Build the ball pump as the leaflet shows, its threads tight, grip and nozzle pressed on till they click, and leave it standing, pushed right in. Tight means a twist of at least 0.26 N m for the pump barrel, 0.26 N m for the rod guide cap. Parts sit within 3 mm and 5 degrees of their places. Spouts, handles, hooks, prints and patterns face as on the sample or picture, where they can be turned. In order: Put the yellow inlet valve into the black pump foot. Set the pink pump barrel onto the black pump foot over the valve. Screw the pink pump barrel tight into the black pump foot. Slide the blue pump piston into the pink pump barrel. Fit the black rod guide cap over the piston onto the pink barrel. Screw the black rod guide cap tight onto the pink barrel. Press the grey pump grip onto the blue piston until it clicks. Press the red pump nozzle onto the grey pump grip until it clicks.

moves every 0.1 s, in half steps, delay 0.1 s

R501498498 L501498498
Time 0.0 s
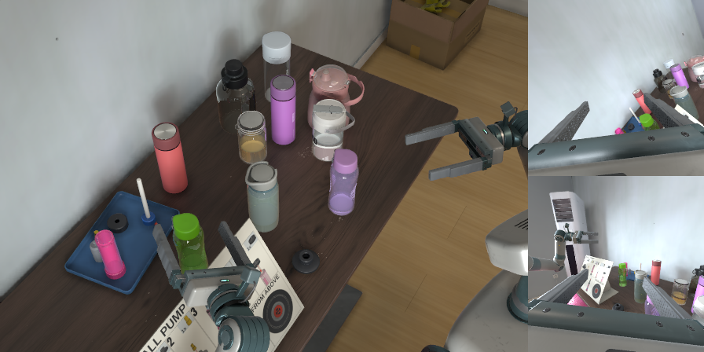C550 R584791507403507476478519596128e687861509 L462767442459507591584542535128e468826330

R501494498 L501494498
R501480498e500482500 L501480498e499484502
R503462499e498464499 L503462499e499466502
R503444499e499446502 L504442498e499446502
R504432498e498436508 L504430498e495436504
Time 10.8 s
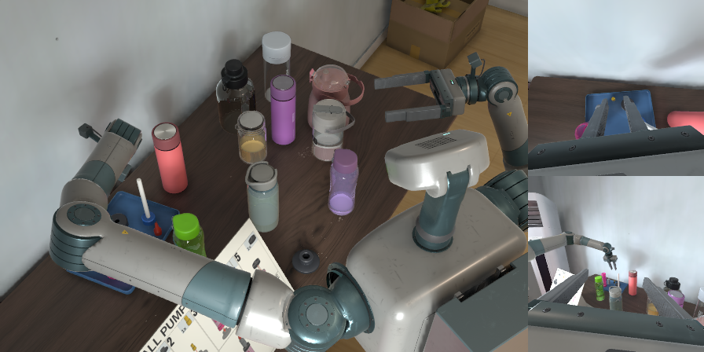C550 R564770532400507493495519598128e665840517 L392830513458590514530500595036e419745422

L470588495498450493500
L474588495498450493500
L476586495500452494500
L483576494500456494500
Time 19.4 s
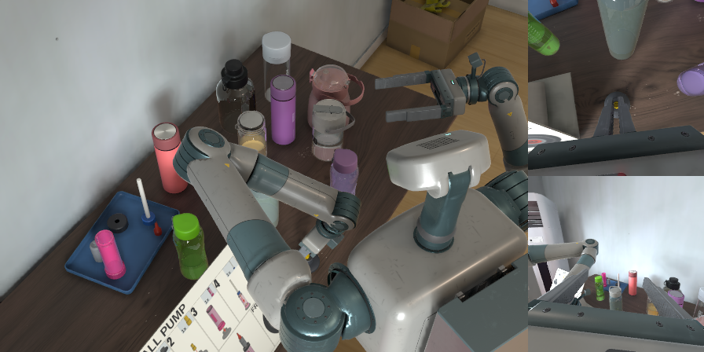C550 R564770533400507493495519598128e665840518 L521864492470593524562500579010e465764483

L500508496
hold
hold
hold
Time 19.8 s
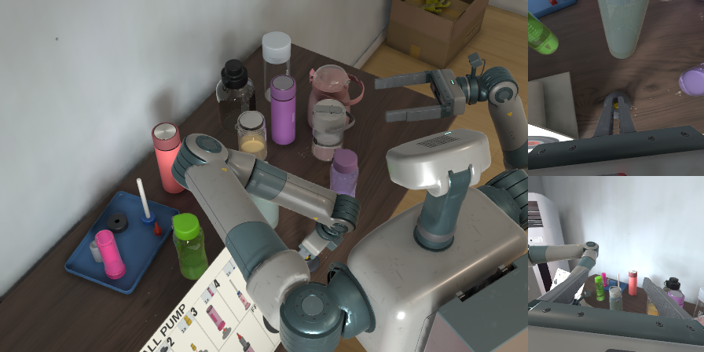C550 R564770532400507493494519598128e665840517 L521865492470592524562500579010e464766482

L501502498500500500518
hold
hold
hold
L499498497
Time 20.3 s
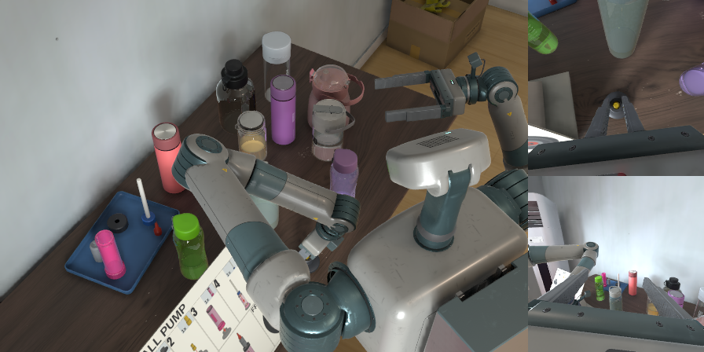C550 R564770532400507493494519598128e665840517 L521865492470592524562500579028e465767482

hold
hold
R489516496502498494462 L499476497
R477538493503496486500 L498452499498498499500
R458572493505492474500 L484420503498490495500e468432477
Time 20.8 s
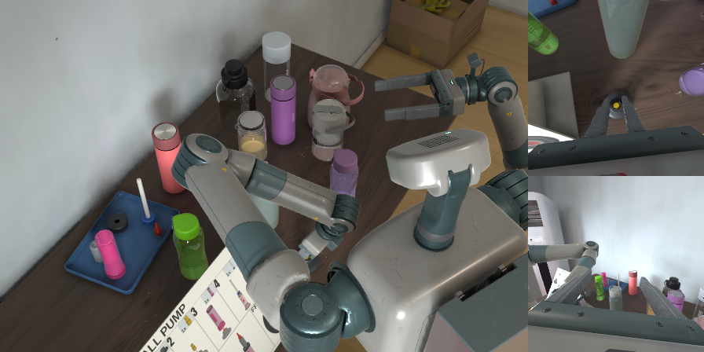C550 R563771532401508493494519598098e665840517 L521864492470592524562500579028e464766482

R446596490509490465500 L468396505495482492500
R435616486511488459500 L452380508494474487500
R428624482512486456500 L441374510493470485500
R422624473512486456500 L434372510491468484500e412408409
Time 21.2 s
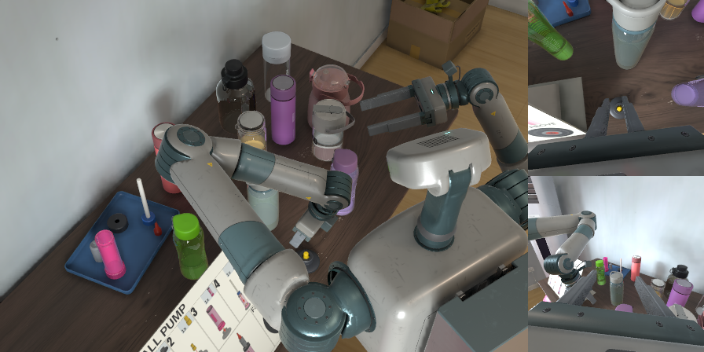C550 R553789531405529487491515598090e663837521 L515846494473595517552499585028e454751474

R420620464513486454500 L430372510491468484500e417414403
R418612452513486454500 L424376510493468485500e421424398
R417604443514486456500 L414384508493468485500e423438392
R414592432514488458500 L398398505495470485500
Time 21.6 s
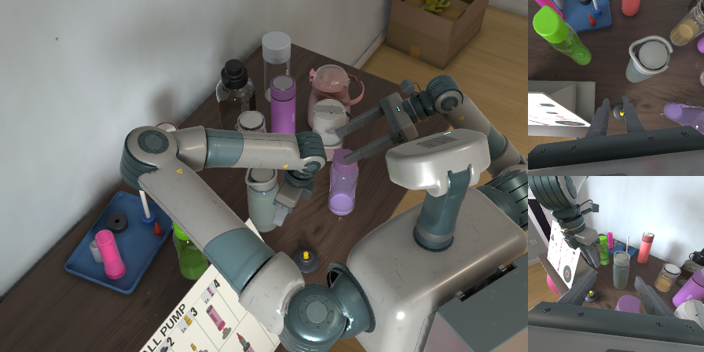C550 R540808525417552482486511598090e652835529 L503826496479597509536499593028e441738458

R413584425515488461500 L385414500495474485500
R412574416514488463500e346500534 L374434494496478488500
R413572412513486464500e340502521 L365450490497482490500
R423576409514486469500 L358470485496484492500
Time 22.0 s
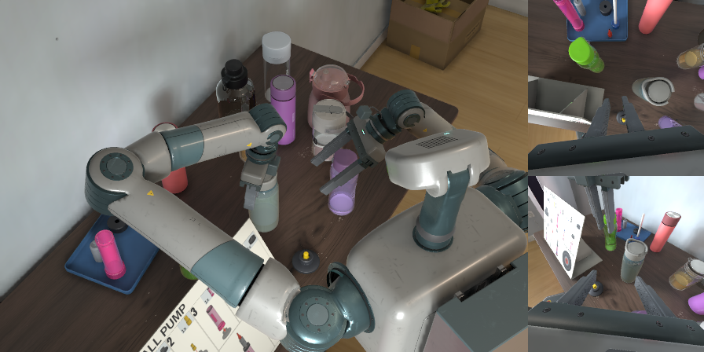C550 R526821512431570482481507598090e630835535 L484814496486599504523500597028e429735439

R435584412512486474500 L354484484498488495500
R460600419509486486500 L353494481499490497500
R484612430505486498500 L355498482499492497500
R513620443502488511500 L355500482499492497500e466526415
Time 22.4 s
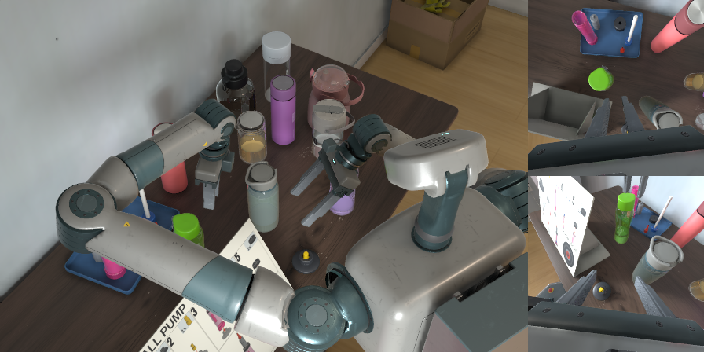C550 R517837499440578481474504597090e618840531 L460812494490599502517500599028e420739422

R532620454499488519500 L357500483499492497539e472524421
R541614464498490523500 L357502483501492498500e477524430
R538604472499492521500 L355506482501490498500e482526440
R529586481501494513500 L356516480499490497500e485528449
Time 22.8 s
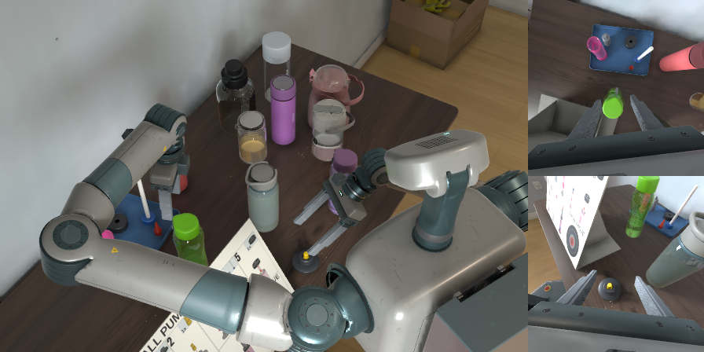C550 R522855493434571477468502595090e638851517 L437813491492600501513500599067e416743409

R517566489502494507500 L358528481500488496500e487532461
R510540495 L364542481500486494500e488536470
R505520498 L368554481500484494500e489538477
L381560481500484494500
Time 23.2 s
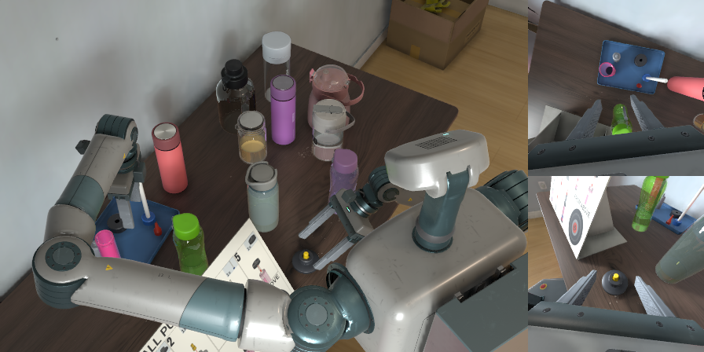C550 R524864492432569475466500594090e647853511 L414819488496600500505500600067e414748403

L396560482500484494500
L426558487500486496500
L456552492500490496500
L482534497
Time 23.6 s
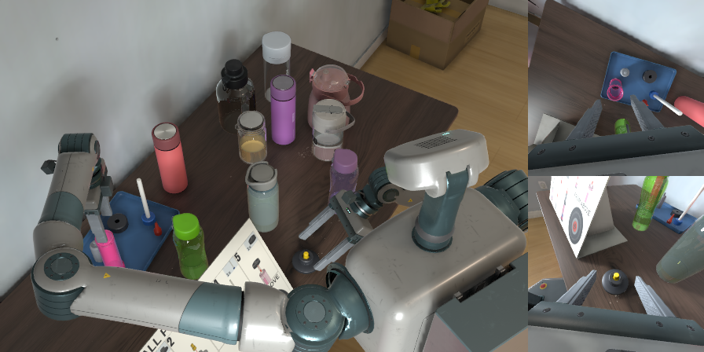C550 R524864492432569475466500594090e647853511 L400828486500600499498501600067e413754402

hold
hold
L503498499
hold
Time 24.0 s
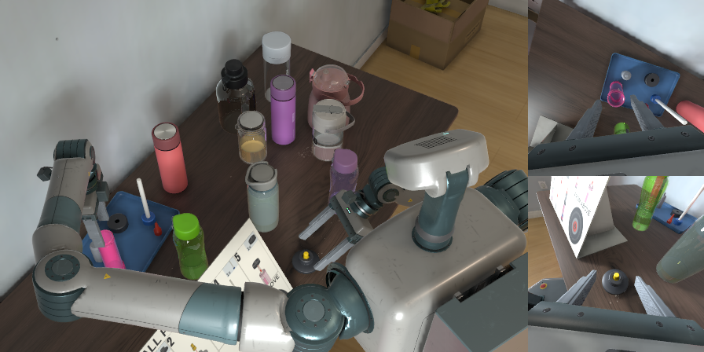C550 R524864492432569475466500594090e647853511 L399831486501600499497501600067e413755402

hold
hold
hold
hold
R503496499 L506496500
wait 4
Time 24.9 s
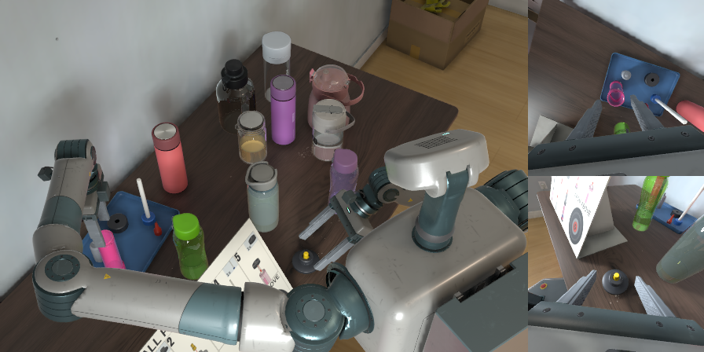C550 R524864491432569475466500594090e647853511 L400831486500600499497501600067e413755402

R499508497 L503516499
R493520495 L503536499
R487534495 L503556499502500501500
R483540494 L502566501
R483538494501502498500 L500564500
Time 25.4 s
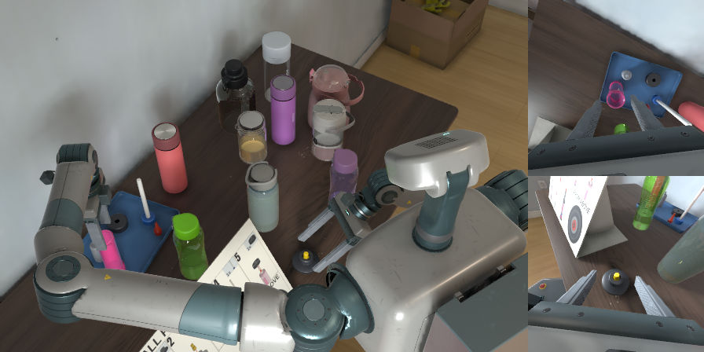C550 R523867491432569475466500594090e646854509 L400837486500600500497500600067e412758402

R487532495 L501556498
R493520497 L503536499
R496510499500500500500 L503518499
R501502498
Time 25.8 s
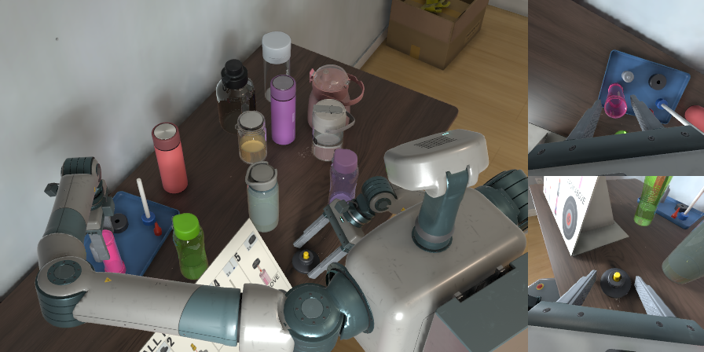C550 R520872490433570476466500594090e645856507 L400845486500600500497500600067e412762403

hold
hold
R501502498500500500460 L502498501499498502460
R501502498500500500460 L503498499499498502460
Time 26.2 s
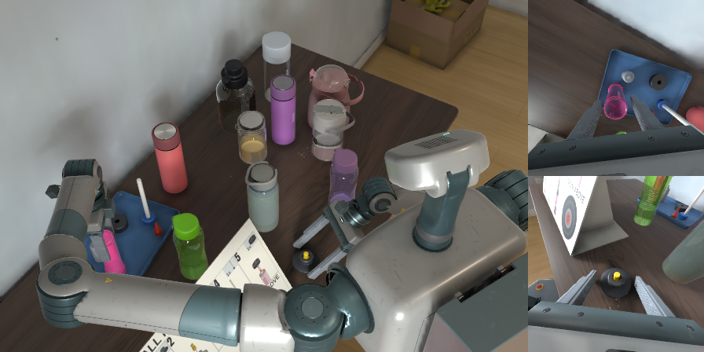C550 R520872490432570476466500594085e645856507 L400846486500600500497500600065e412762403

R501502498500500500460 L503498499499500502460
R501502498500500500490 L503498499500500500490
R501502498500500500490 L501498498500500500490
R501502498500500500490 L501498498500500500490
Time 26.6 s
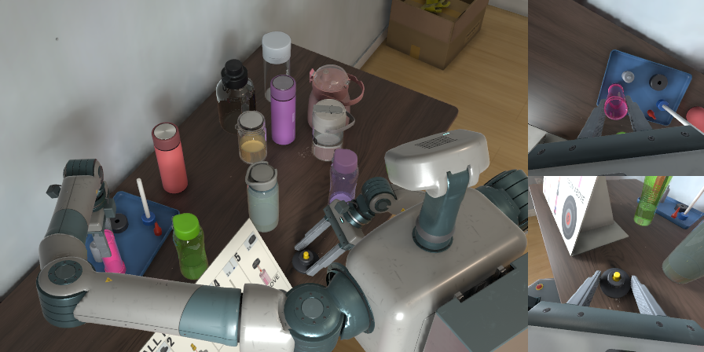C550 R520872490432570476466500594070e645856507 L400846486500600500496500600043e412762403

hold
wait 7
L502478501500502500500
L504452500500504500500e502474501
L518416503502514501500
